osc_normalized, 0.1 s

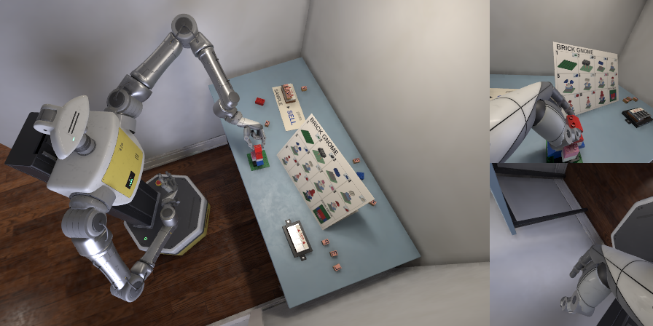R 140 90 719, -55 76 34, 21 52 -83, 26, tips 14 21 134, 16 81 135, 7 47 80, -11 44 71. L 627 185 914, 24 -69 -69, -94 -33 0, 13, tips 15 -31 134, 18 -72 135, 7 -49 68, -11 -47 60. Base. Camera 670 -359 1959, -8 40 -91, 100 9 -5

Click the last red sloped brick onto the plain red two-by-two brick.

[0.000, 0.000, 0.000, 0.000, 0.000, 0.000, 0.50, 0.000, 0.000, 0.000, 0.000, 0.000, 0.000, 0.000, 0.000, 0.000, 0.000, 0.000, 0.000, 0.001, 0.000, 0.049, 0.000, 0.000, 0.000, 0.99, 0.000, 0.000, 0.000, 0.000, 0.000, 0.000, 0.000, 0.000, 0.000, 0.000, 0.000, 0.000, 0.000, 0.000, 0.000]
